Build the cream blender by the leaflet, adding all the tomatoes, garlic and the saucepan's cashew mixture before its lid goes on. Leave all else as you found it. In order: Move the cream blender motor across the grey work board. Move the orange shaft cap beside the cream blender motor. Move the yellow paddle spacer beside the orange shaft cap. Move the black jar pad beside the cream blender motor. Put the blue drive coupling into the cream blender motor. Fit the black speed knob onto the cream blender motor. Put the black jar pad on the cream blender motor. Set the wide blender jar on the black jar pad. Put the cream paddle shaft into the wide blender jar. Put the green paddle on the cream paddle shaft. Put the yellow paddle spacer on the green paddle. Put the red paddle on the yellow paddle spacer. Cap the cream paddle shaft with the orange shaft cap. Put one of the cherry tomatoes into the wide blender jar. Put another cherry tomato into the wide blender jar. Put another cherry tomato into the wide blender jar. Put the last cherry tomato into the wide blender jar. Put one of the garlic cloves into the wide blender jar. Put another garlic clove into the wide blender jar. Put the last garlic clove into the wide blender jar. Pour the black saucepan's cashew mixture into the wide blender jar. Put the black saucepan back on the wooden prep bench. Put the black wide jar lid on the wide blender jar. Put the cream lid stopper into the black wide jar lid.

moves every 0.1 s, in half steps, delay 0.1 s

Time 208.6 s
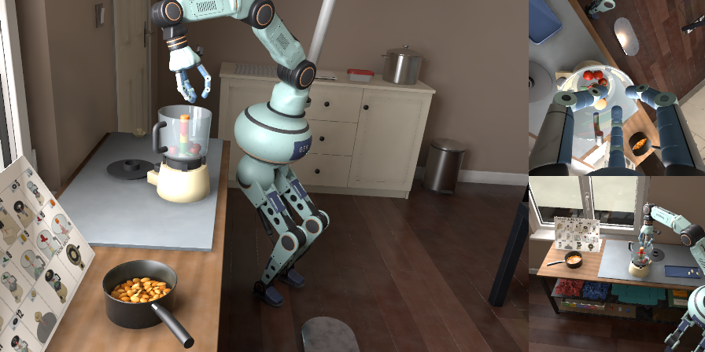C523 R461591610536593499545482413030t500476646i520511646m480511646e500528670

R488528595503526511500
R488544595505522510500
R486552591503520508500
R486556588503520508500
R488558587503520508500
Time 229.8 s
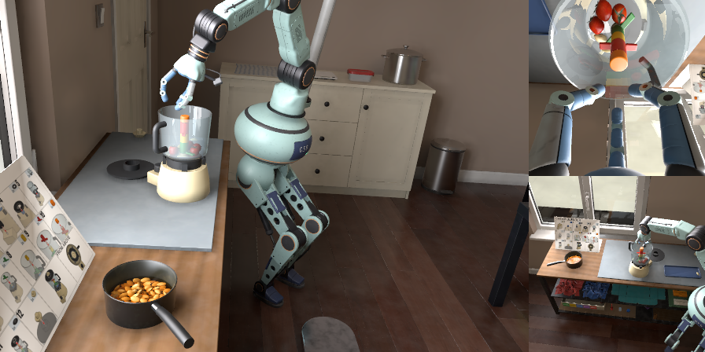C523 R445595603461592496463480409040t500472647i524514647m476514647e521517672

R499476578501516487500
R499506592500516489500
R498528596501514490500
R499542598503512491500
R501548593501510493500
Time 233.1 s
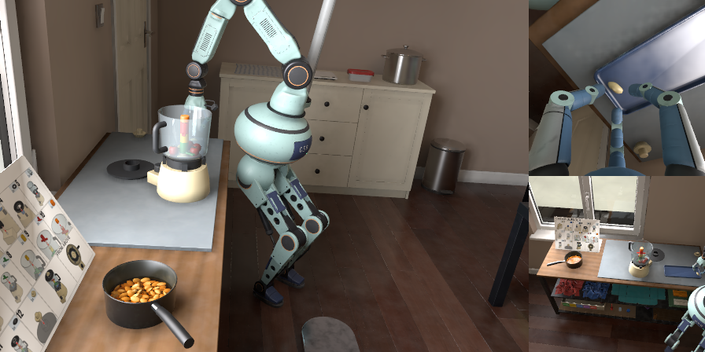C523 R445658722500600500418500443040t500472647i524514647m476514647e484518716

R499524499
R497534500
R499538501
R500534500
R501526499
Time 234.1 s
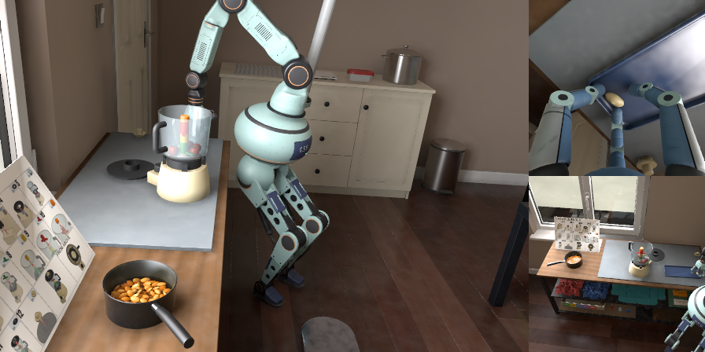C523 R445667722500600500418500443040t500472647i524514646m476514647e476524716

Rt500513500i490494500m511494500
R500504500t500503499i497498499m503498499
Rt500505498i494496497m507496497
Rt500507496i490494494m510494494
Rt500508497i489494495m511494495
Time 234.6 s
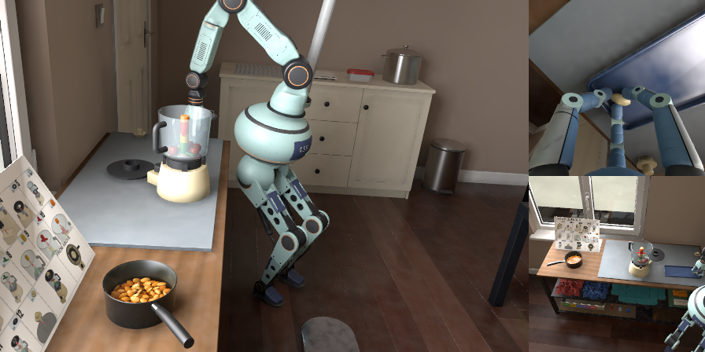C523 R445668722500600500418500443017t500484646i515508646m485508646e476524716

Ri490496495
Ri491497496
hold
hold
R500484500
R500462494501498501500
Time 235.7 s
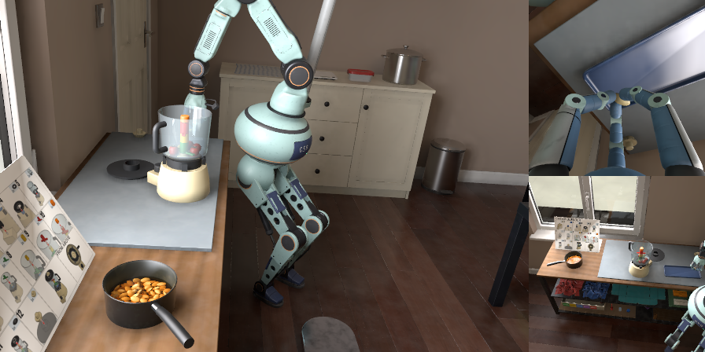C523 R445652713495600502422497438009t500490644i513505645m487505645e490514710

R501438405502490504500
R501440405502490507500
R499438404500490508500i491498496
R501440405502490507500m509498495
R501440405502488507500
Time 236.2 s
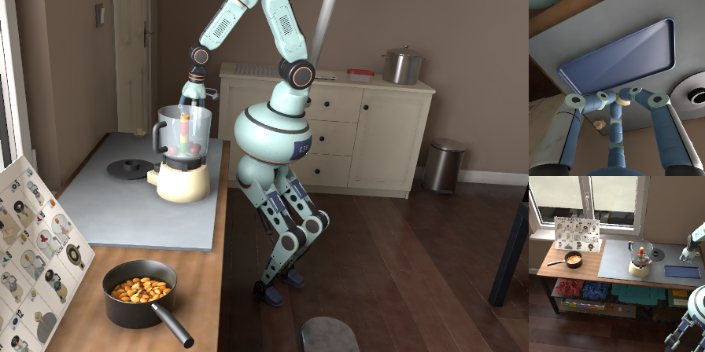C523 R445635688488599504428494431009t500490644i513505644m487505645e508507699

R501440405500488506500
R501440405499490507500m509499496
R499440404500488508500
R501442405500488508500
R501442405500490506500i491499496
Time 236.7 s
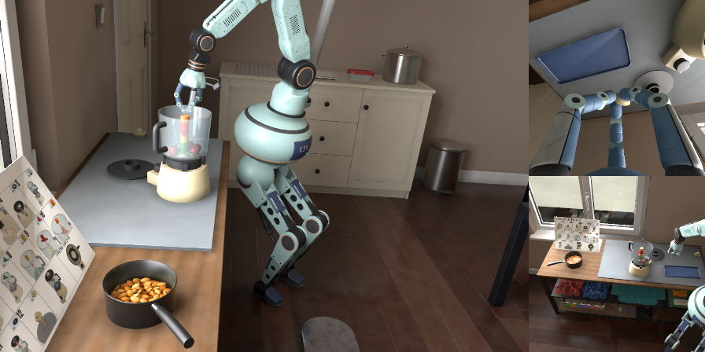C523 R445618662480598504436490424009t500490644i512505644m488505645e519505693

R499442407500490506500
R499440404500488508500
R499440407500488508500
R501442405499488507500
R501446405499490507500
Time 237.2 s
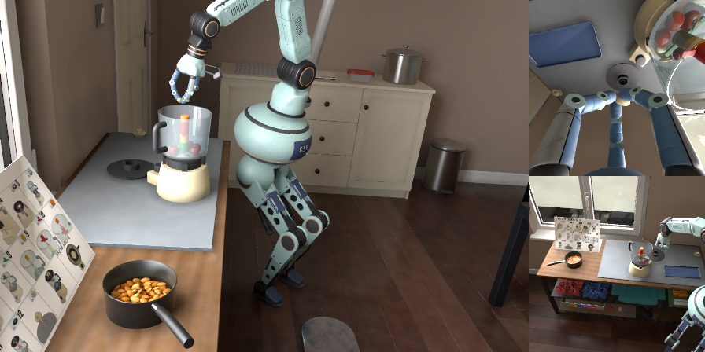C523 R445602636473596503445487417009t500490644i512506644m488505645e522507686

R499452401500488508500
R499462398499488510500
R501488405498486511500t501500500
R501516416499482513500i490499496
R502550442499482513500m510499496
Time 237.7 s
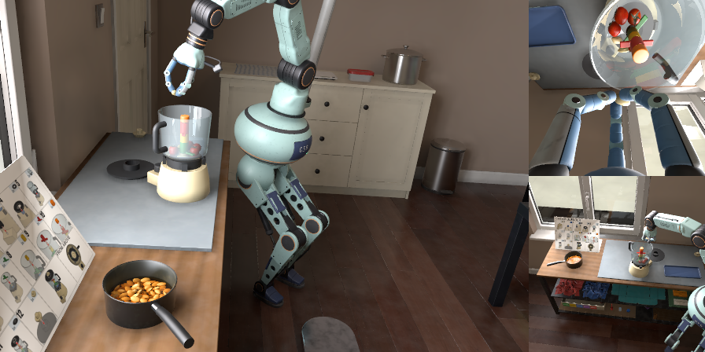C523 R445591612466594500455483413009t500490644i512506644m488505645e521514676

R502576469498486511500
R500582489496492507500
R500576497
R500562500
R500544500
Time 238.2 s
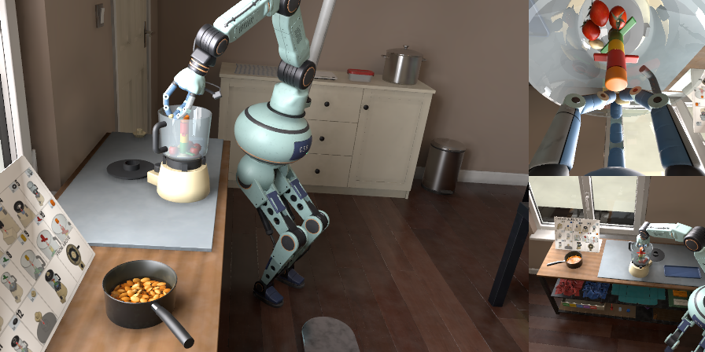C523 R445609601458591494467479408009t500490644i512506645m487506645e520519669

R501522501
Rm510499495
hold
hold
Ri493498497m508499497
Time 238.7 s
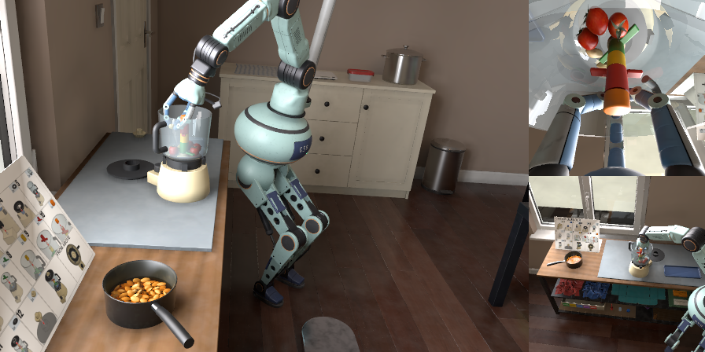C523 R445615601458591494467478408009t500490644i512506645m488506645e519521667

Ri497499499m503500499
Rt500499500i501501500m499501500
Rt500496500i503502500m497502500
Rt500494500i504503500m496503500
Rt500492502i506505501m495504501
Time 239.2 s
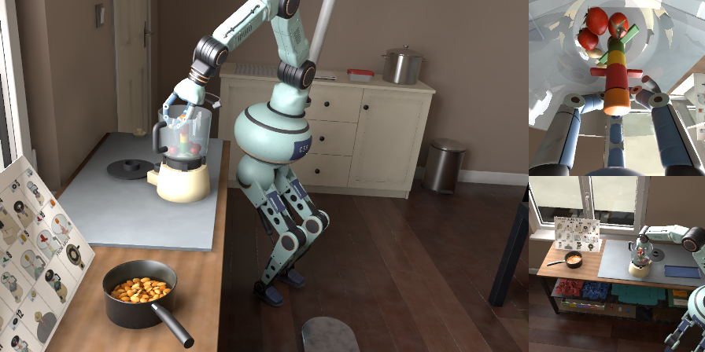C523 R445615601458591494467478408011t500489644i514506645m486506645e519521667

Rt500492502i504504501
Rt500494502
Ri501501501
Rt500498501m499501500
hold
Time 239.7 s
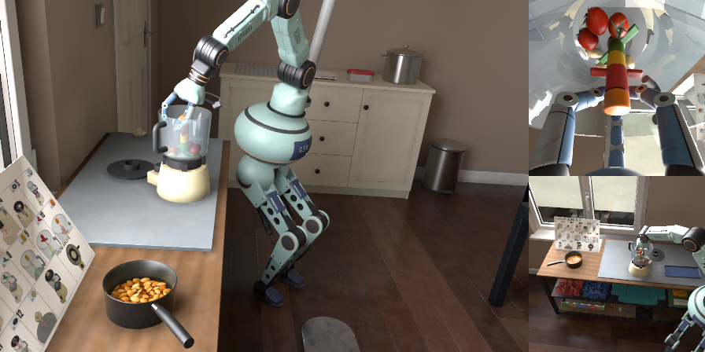C523 R445615601458591494467478408028t500478646i519511646m481511646e519521667

Ri501500500
hold
R500498500
R500482500
R499464499t500493500i505503500m494503500
R500442500t500481500i515509500m484509500
R500428503501500499500t500482500i516509500m484509500
R502432518502502489500i512507500m488507500
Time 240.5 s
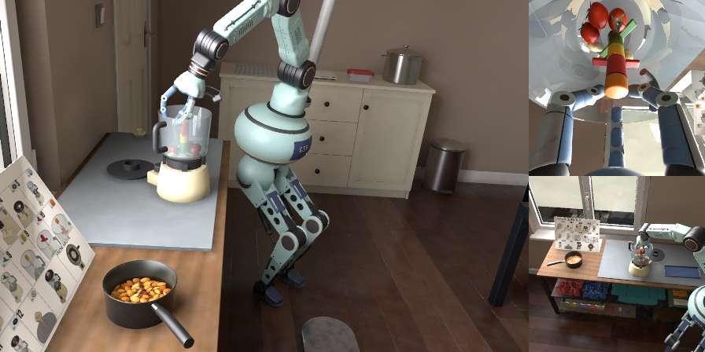C523 R445609601458591494467478408035t500474647i522512646m478512646e520519669

R504444537502506480500
R510460566502508477500
R516470591502508477500
R519480605503506479500
R520488608503506479500
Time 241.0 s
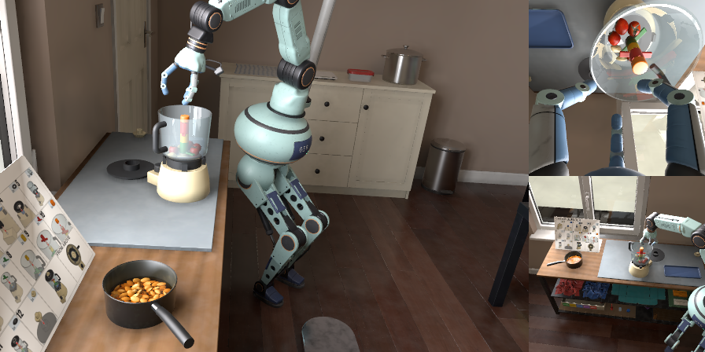C523 R447594612471596497460485409067t500458647i536521646m464521646e521512679

R520494608503506479500
R520496608503506479500
R519496603503506479500
R516496594502506480500
R510496569501506484500
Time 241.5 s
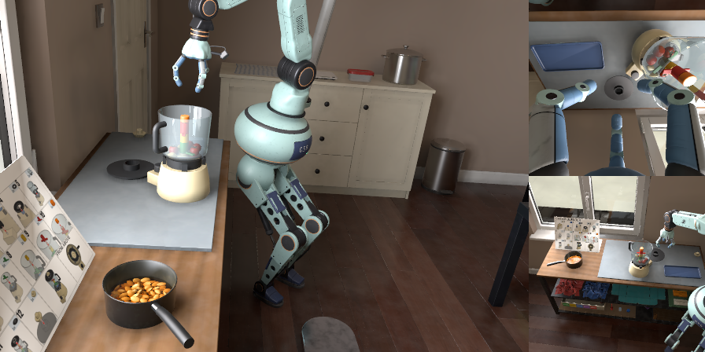C523 R454592643492600500453496412067t500458647i536521646m464521646e525503693

R507498545501504490500
R504500523
hold
R500500500501500499500
hold
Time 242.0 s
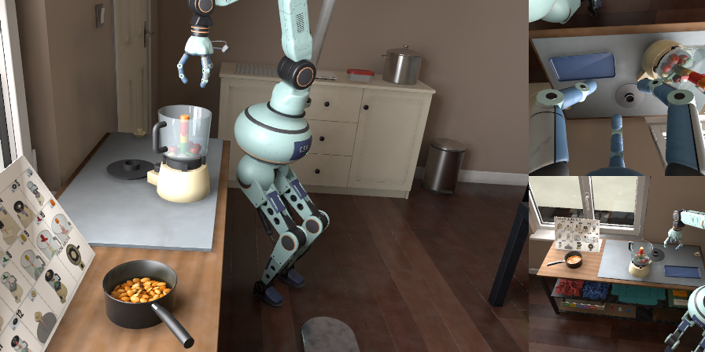C523 R456591654500600500451500413067t500458647i536521646m464521646e526502697

hold
hold
B501503500
B502507499
B503512497
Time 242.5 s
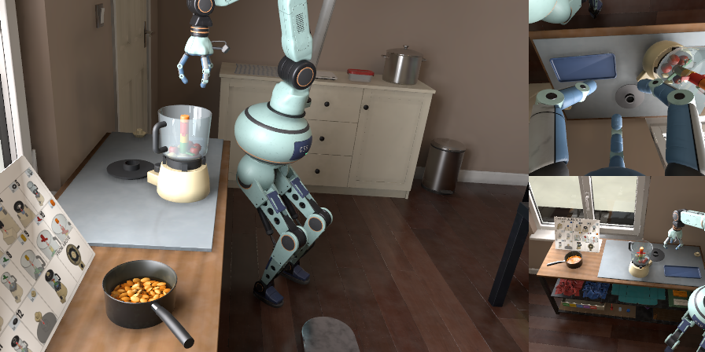C523 R456591655500600500451500413067t500458647i536521646m464521646e526502697

B505517496
B507522496
B508526495
B508530494
B509533494
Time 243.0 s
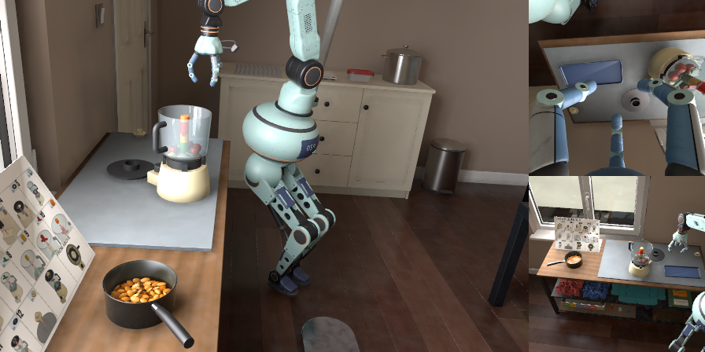C523 R464591663500600500449500414067t500458647i536521646m464521646e534502704

B510534494
B510536493
B511537492
B511537492
B510536493
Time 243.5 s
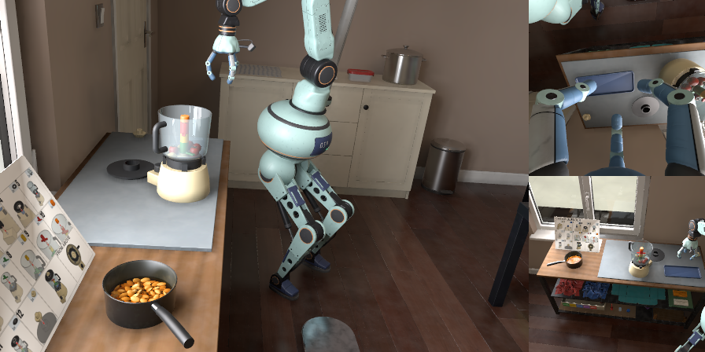C523 R478591679500600500447500415067t500458647i536521646m464521646e549502717

B510535494
B509532494
B508529494
B508526495
B507522496
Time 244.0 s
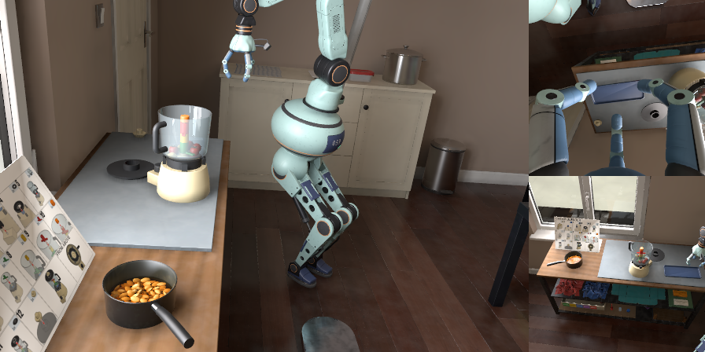C523 R492591692500600500445500416067t500458647i536521646m464521646e563502729

B505518496
B503513497
B502508498
hold
B505501499
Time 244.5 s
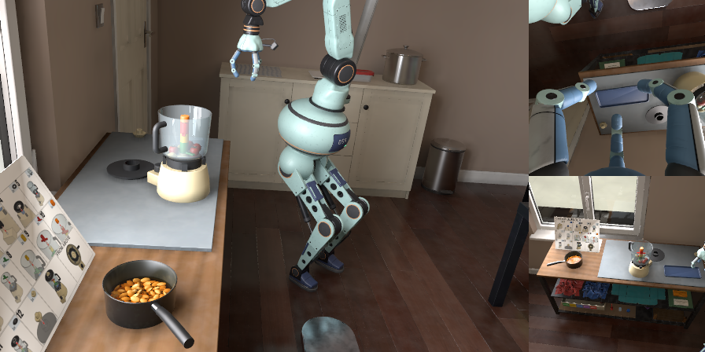C523 R497591698500600500444500417067t500458647i536521646m464521646e570502735

B513503497
B522506495
B531509493
B539511491
B545513490
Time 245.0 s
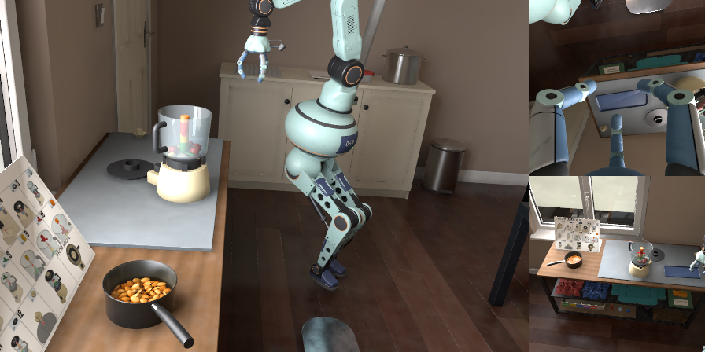C523 R506591695500600500443500418067t500458647i536521646m464521646e578502731

B551515489
B557516487
B562517485
B564518485
B566518485
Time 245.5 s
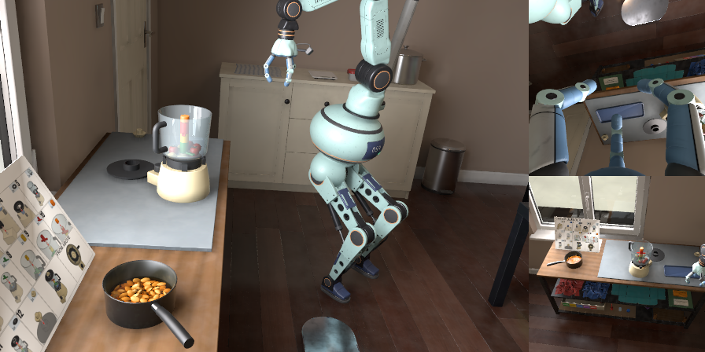C523 R532591686500600500439500421067t500458647i536521646m464521646e604502720

B567518485
B568518484
B567519484
B564518485
B561517486
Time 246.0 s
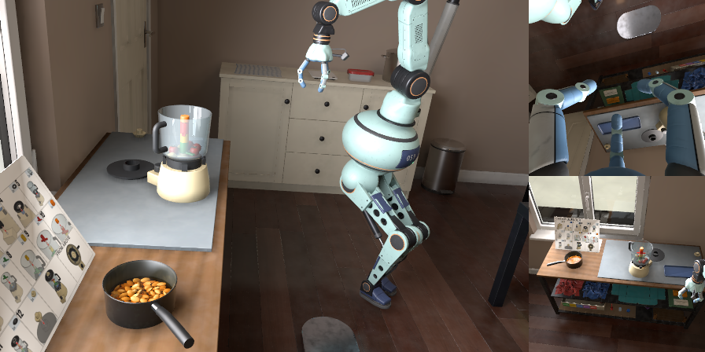C523 R559591675500600500435500424067t500458647i536521646m464521646e636502704

B556515487
B549514489
B543512490
B536510492
B529508493
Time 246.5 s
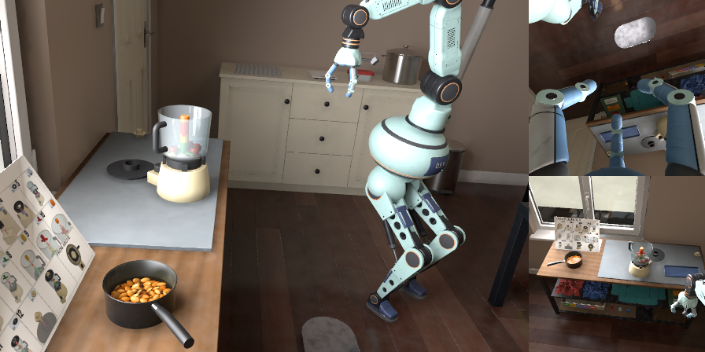C523 R585591664500600500431500428067t500458647i536521646m464521646e661502690

B521506495
B513504497
hold
B504498499
B508494498
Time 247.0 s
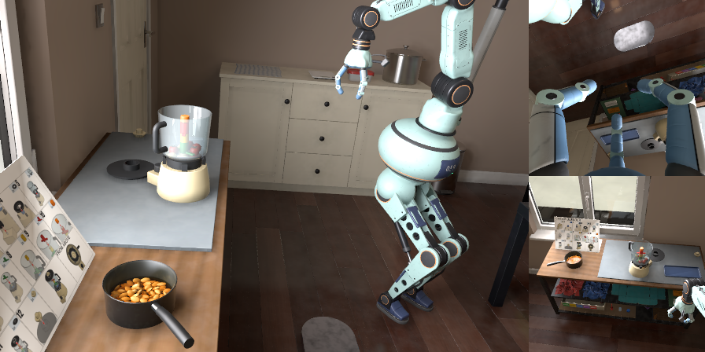C523 R591591661500600500430500428067t500458647i536521646m464521646e670502684

B515491497
B521488495
B527484493
B532481492
B537478492
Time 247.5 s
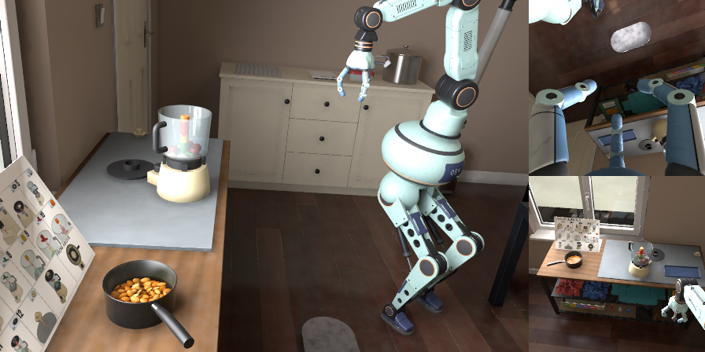C523 R592591651500600500429500430067t500458647i536521646m464521646e671502675

B542476490
B546473489
B549471488
B552469488
B556466487
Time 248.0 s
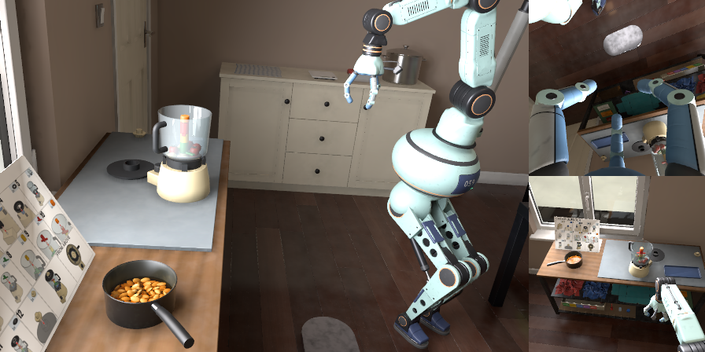C523 R594591628500600500426500433067t500458647i536521646m464521646e674502650

B557465486
B560464485
B561464485
B563462485
B563462485
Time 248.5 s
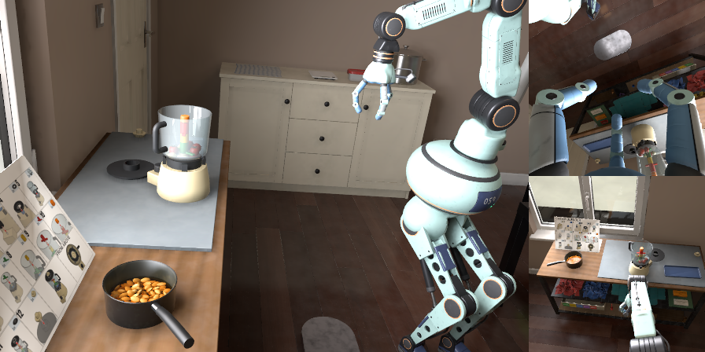C523 R596591597500600500423500437067t500458647i536521646m464521646e677502615

B562463485
B562463485
B560463486
B558465486
B556466486
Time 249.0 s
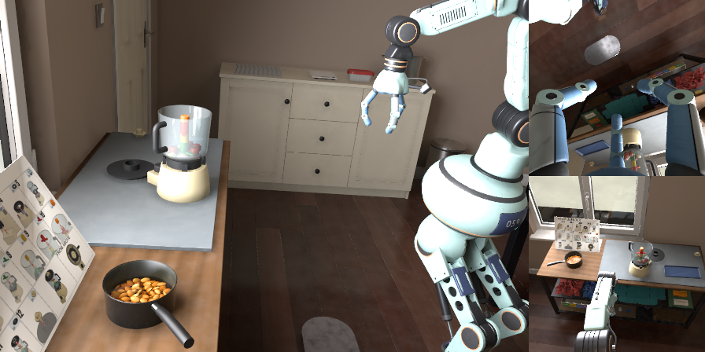C523 R596591563500600500419500441067t500458647i536521646m464521646e678502577

B554468487
B551470488
B547472489
B543474490
B538477491
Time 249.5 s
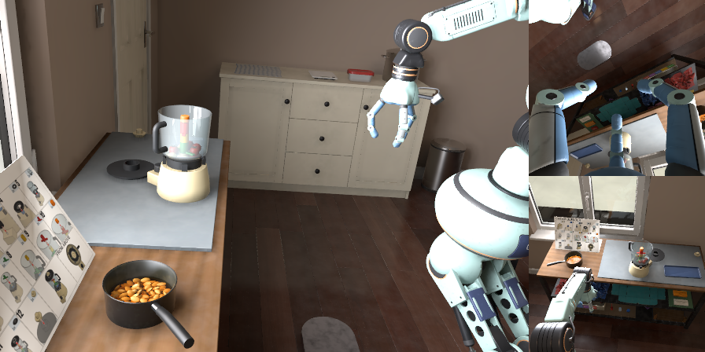C523 R595591536500600500417500445067t500458647i536521646m464521646e677502545

B534480492
B529483493
B523486494
B518489496
B512493497
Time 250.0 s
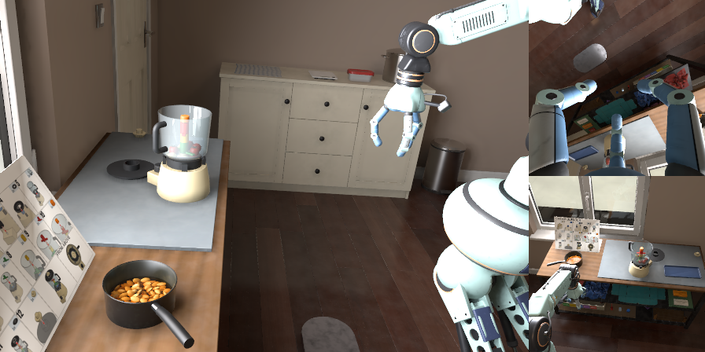C523 R593591521500600500415500447067t500458647i536521646m464521646e675502526

B507497498
B502498499
B501497500
B501494499
B503491497
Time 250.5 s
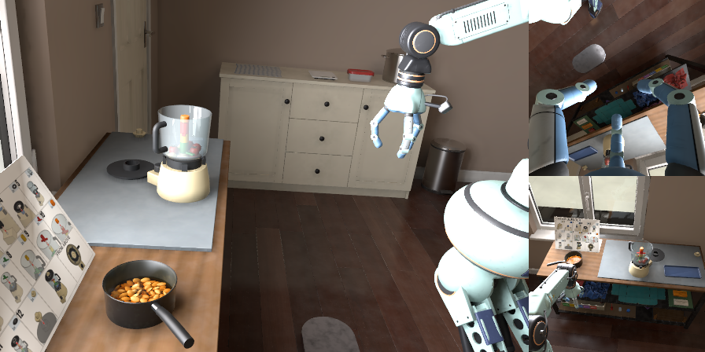C523 R593591519500600500415500448067t500458647i536521646m464521646e675502522

B504488496
B505485495
B505482494
B506478494
B507476493
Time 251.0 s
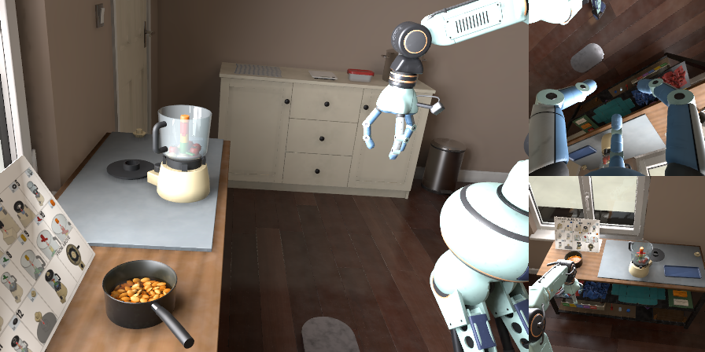C523 R586591515500600500414500449067t500458647i536521646m464521646e669502518

B508474492
B508472491
B509469491
B509467490
B510466489
